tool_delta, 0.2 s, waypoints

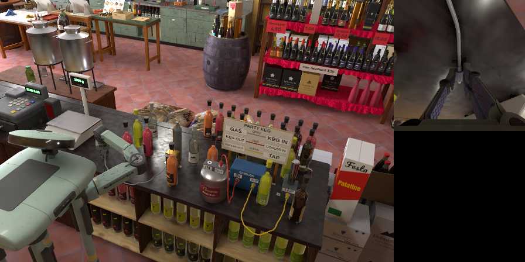R -581 1271 1667, -10 95 31, -98 -3 -22, 16. Base. Camera 1306, 2 54 84, 100 -3 0

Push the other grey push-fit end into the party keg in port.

R530493462497499531485 B500500500
